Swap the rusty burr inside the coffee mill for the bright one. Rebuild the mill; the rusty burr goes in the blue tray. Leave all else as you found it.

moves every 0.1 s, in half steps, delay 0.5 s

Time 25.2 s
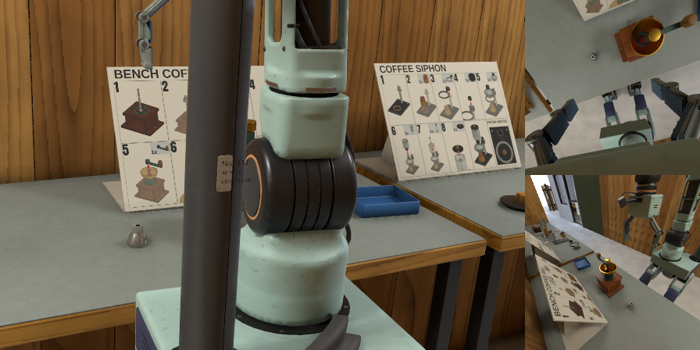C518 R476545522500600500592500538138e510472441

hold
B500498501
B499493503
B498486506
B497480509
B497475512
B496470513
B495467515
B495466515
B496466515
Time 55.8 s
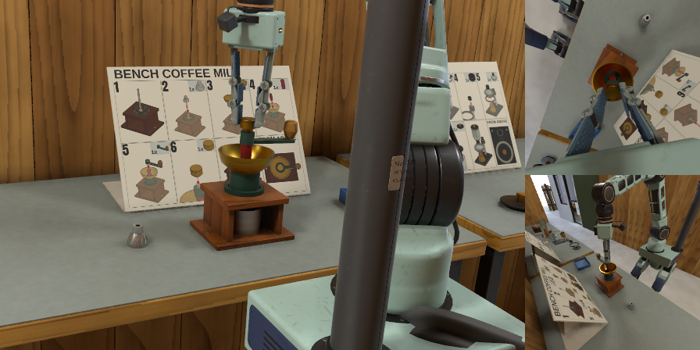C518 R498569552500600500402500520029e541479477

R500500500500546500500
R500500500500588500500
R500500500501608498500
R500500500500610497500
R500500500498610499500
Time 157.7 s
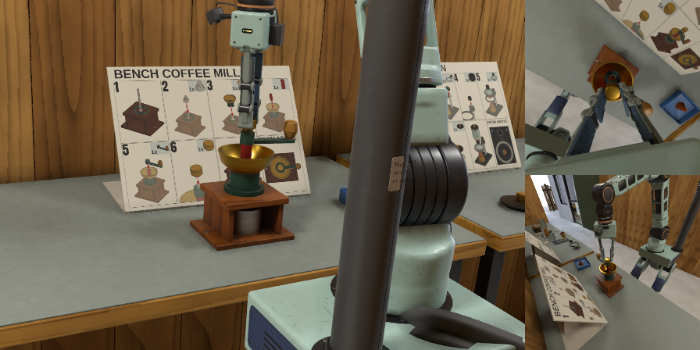C518 R498569552500600500533500595029e534478475

R497498500500610500500
R499498502500608500500
R499498502500610500500
R499498502500610500500
R497498500498610499500
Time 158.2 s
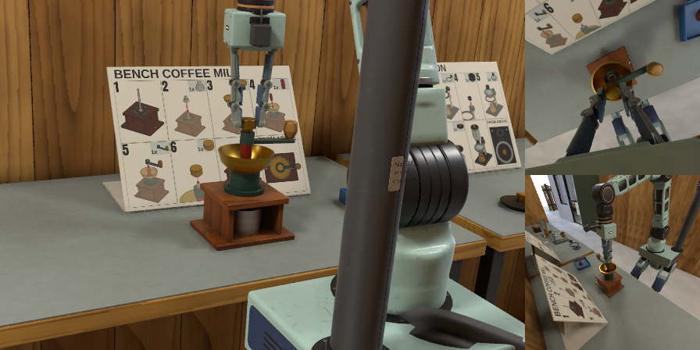C518 R498569552500600500598500519029e532478473

R497498500498612499500
R499498502500610500500
R499498502500610500500
R499498502500610500500
R499498502500608500500
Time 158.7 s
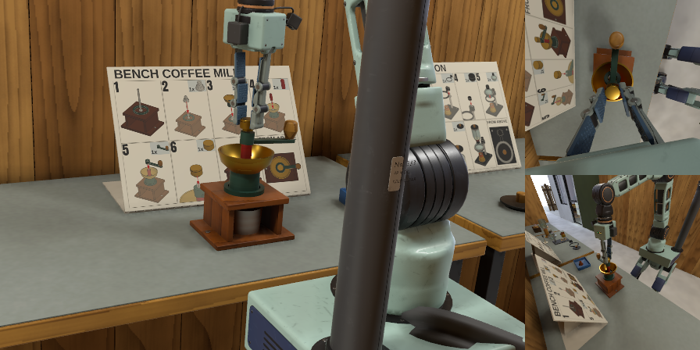C518 R498569552500600500567500426029e529478472

R497498500500612500500
R497498500498604499510
R499498502500564500500
R500498500500522500500
R503498500
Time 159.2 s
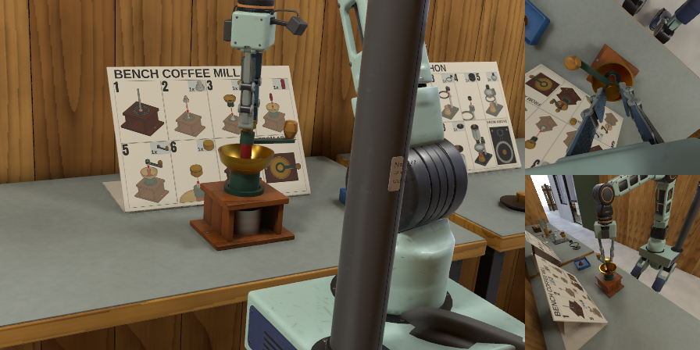C518 R498569552500600500471500404029e526479471

R502500501500492500500
R500502500500454500500
R501500498500412500500
R501500498500394500500
R500500500500392500500
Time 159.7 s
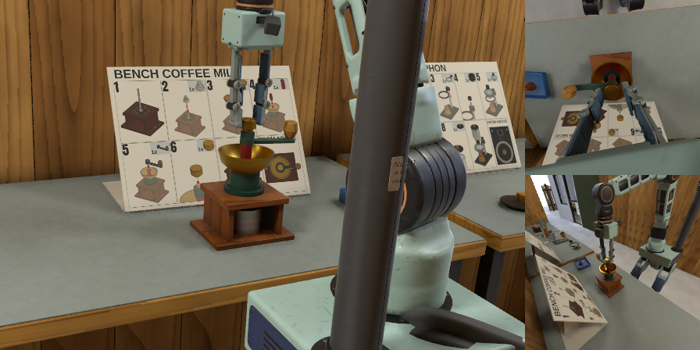C518 R498569552500600500422500438039e523479470

R500500500500390500500
R500500500500388500500
R500500500500390500500
R499500502499388502500
R500500500499390502500
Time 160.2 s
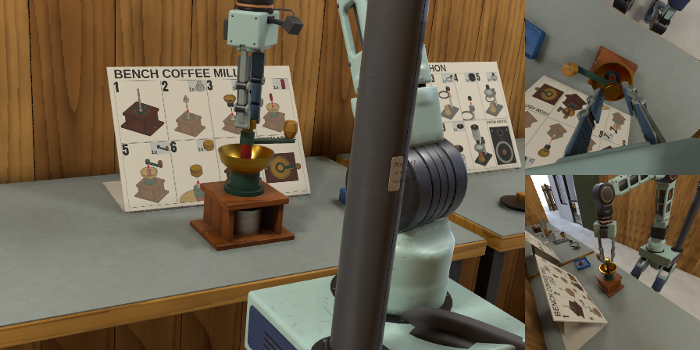C518 R498569552500600500475500403039e525479471

R500500500500390500500
R500500500500392500500
R500500500500390500500
R500500500500390500500
R500500500500390500500
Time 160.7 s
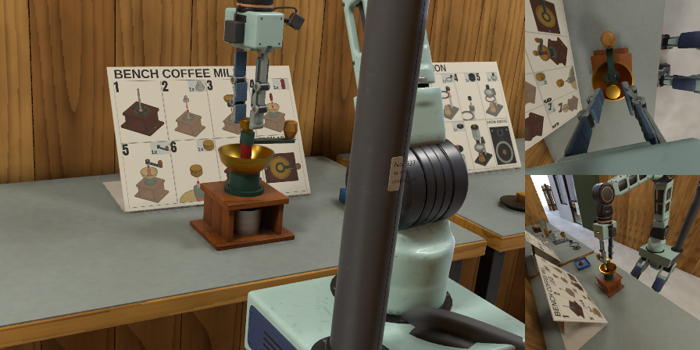C518 R498569552500600500571500430039e528479472

R500500500499388502500
R500500500499390502500
R500500500500388500500
R500500500500390500500
R500500500500392500500
